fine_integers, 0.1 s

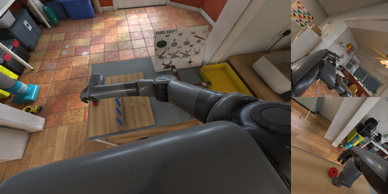R 499 259 69, 0 1 -100, 30 96 1, 53, tips 17 12 124, 27 82 125, 6 81 125, -13 40 67. L 437 460 692, 99 -13 1, -13 -96 -24, 96, tips 17 13 122, 29 -106 123, 6 -107 125, -18 -107 121. Base. Head -13 62. Camera 113 -15 698, 46 -11 -88, -23 -97 0
49854,25916,6869,-4681,-31015,-178,5277,1658,1211,12357,2671,8157,12486,560,8119,12461,-1309,4018,6717,43685,46043,69242,-21253,4005,-21770,9600,1684,1262,12196,2906,-10597,12349,560,-10689,12459,-1799,-10702,12099,0,0,0,-2342,10746

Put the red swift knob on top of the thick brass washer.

50011,26054,5975,-4697,-31010,-188,4378,1658,1710,12357,2671,7657,12486,560,7619,12461,-1311,4017,6726,43676,46030,69250,-21249,4007,-21771,9600,1684,1261,12197,2905,-10594,12350,560,-10686,12460,-1800,-10705,12098,-3,-6,-2,-2337,10745
